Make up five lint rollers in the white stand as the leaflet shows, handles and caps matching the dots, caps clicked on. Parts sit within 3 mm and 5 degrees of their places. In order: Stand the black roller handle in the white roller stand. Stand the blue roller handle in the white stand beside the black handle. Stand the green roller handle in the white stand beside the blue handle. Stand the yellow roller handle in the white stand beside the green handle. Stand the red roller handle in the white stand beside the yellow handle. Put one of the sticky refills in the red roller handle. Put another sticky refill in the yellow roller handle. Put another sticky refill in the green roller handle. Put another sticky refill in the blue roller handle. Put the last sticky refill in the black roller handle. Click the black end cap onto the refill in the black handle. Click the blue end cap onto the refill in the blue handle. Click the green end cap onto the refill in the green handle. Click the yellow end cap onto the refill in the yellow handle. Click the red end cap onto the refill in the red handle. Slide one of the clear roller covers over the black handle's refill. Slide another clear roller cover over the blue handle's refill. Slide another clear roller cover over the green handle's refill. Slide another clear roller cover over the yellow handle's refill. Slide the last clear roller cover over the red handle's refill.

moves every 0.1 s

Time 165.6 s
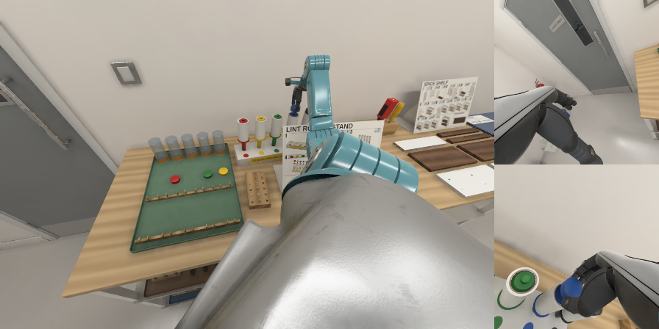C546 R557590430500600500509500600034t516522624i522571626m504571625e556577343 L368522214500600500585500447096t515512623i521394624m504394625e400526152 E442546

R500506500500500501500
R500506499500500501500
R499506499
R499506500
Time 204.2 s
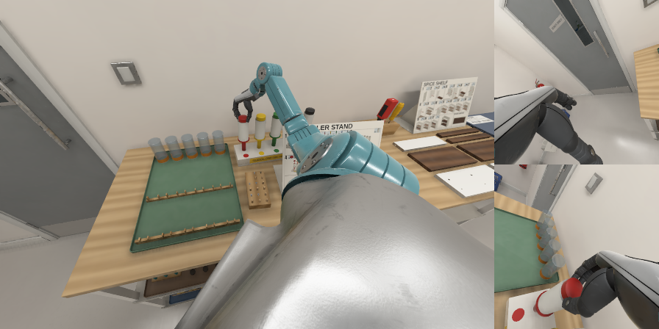C546 R496596416500600501419499558034t514522624i521570625m504570626e545578346 L368522214500600500585500447096t515512623i521394624m504394625e400526152 E442546

R500502497t503525493i500483496m500490497
Rt501509498i500494499m500497499
Rt500499500i500501500m500501500
Rt500499500i499501500
Rt500499500i499502500m500502500
Rt500499500i500502500m500502500
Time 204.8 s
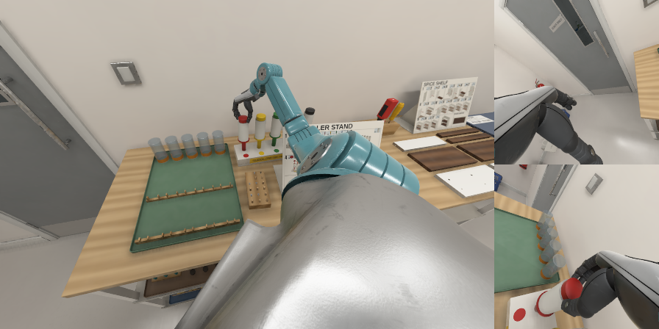C546 R496596415499600501419499558038t515519624i521573625m504572626e545578345 L368522214500600500585500447096t515512623i521394624m504394625e400526152 E442546

Rt500495500i500506500m500507500
Rt500493500i500509500m501510500
Rt500495500i500507500m501510500
Rt501498500i500503500m501508500
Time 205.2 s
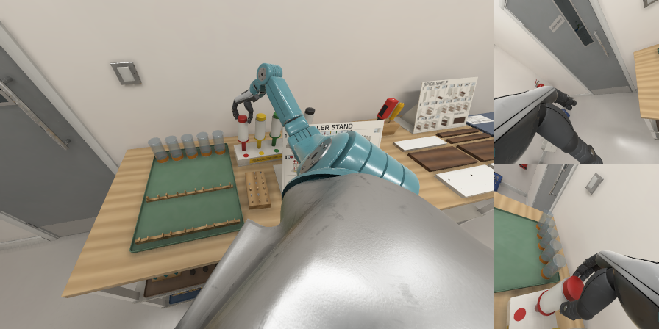C546 R496596415499600500419499558051t514514624i521580625m504579625e545578345 L368522214500600500585500447096t515512623i521394624m504394625e400526152 E442546

Ri500499500m500501500
Rm500498500
Rm500497500
R500500500m500498500
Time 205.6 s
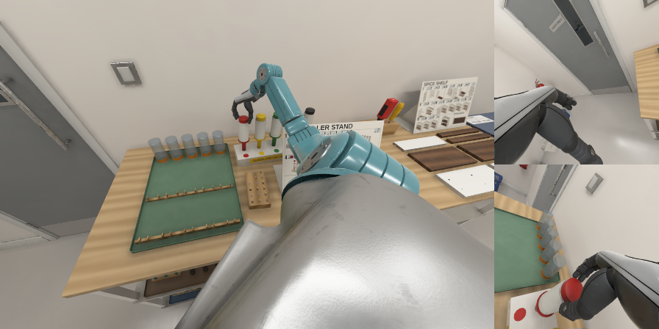C546 R496596415499600500419499558053t515513624i521580625m504582625e545578345 L368522214500600500585500447096t515512623i521394624m504394625e400526152 E442546

hold
hold
R500489500
R498478500500501500500t500498500i500502500m500502500
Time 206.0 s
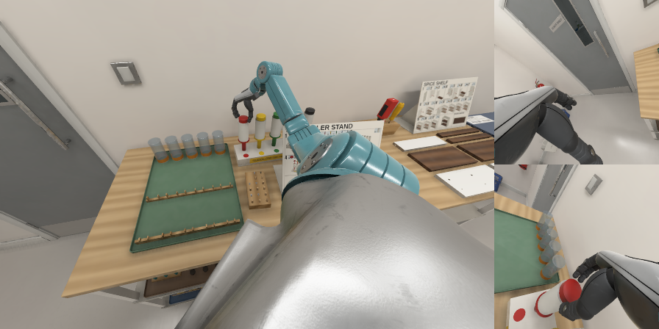C546 R496593415499600500419499558052t515513624i521580625m504581625e545578346 L368522214500600500585500447096t515512623i521394624m504394625e400526152 E442546

R487474503500505500500
R474479507500510500500t500497500i500503500
R463492510499514500500t500497500i500503500m500503500
R457506512499517500500
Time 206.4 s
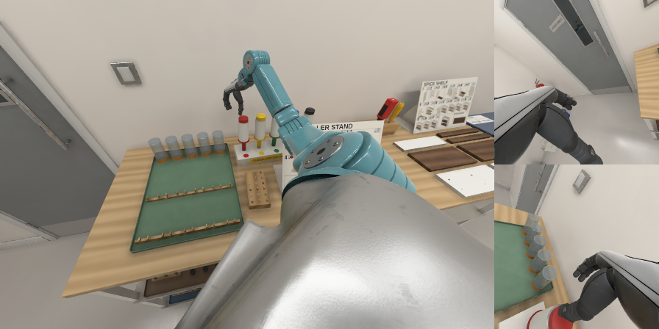C546 R484587418500600499429500571059t515510624i521584625m504584625e538573349 L368522214500600500585500447096t515512623i521394624m504394625e400526152 E442546

R456512513500518500500t500496500i500504500m500504500
R456514512501518500500t500498500i500502500m500502500
R460520510501518500500t500496500i500504500m500504500
R466529509501517500500
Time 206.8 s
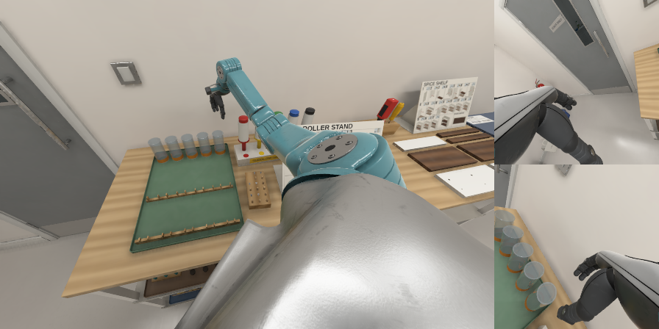C546 R467594423500600499450501587066t515507624i521587626m504588625e522571350 L368523214500600500585500447096t515512623i521394624m504394625e400526152 E442546

R479539506501512500500
R491545502501506500500
R498541500500503500500
R500529500
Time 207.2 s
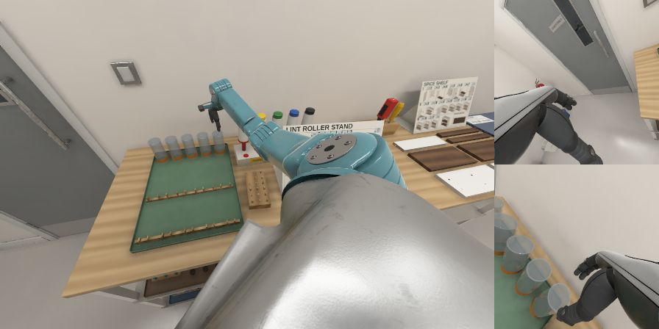C546 R463611424500600499458501591068t515505624i521588626m504589625e516575346 L368522214500600500585500447096t515512623i521394624m504394625e400526152 E442546

R500515500
hold
hold
hold
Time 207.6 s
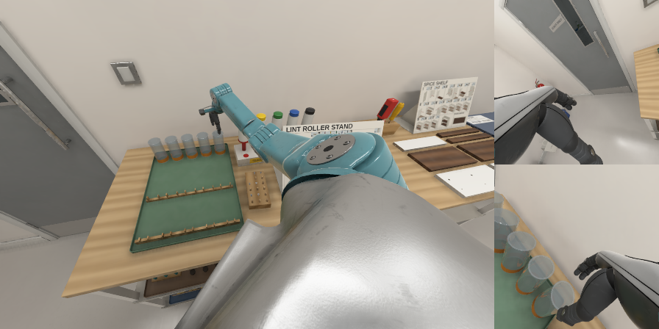C546 R463613424500600500458500591068t515505624i521588626m504589625e517577346 L368522214500600500585500447096t515512623i521394624m504394625e400526152 E442546

R500513499501499500500
R500525499
R500528499
R500522500
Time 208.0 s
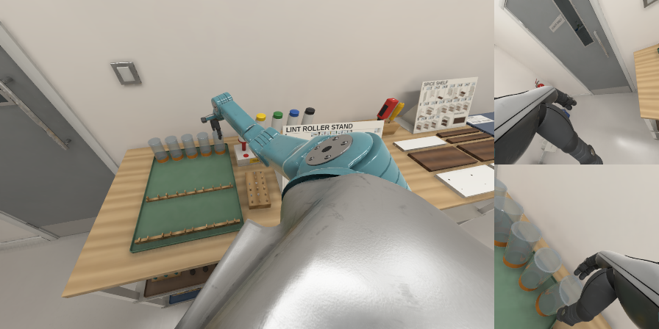C546 R463622424500600500458500591068t515505624i521588626m504589625e517579344 L368523214500600500585500447096t515512623i521394624m504394625e400526152 E442546

R500513500
hold
hold
Rt500504500i500498500m500497500
Rt500509500i500492500m500492500
